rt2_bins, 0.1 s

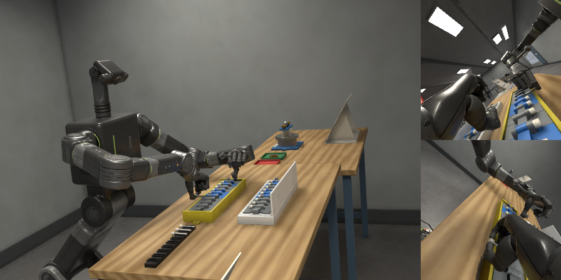R 367 17 32, 1 11 -99, 2 99 12, 1, tips 19 34 107, 18 56 109, 6 44 67, -10 42 59, -21 41 54. L 477 138 103, 7 -82 -57, -5 57 -82, 22, tips 17 -22 107, 17 -73 108, 7 -44 74, -10 -40 66, -21 -39 59. Base. Camera 1112 -1604 580, -37 91 -18, 93 36 -11

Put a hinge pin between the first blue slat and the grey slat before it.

0 133 128 128 128 128 128 255 128 128 128 128 128 128 128 128 128 128 128 128 128 128 128 128 128 128 128 128 128 198 128 128 128 128 128 128 128 128 128 128 128 128 128 128 128 128 128 128
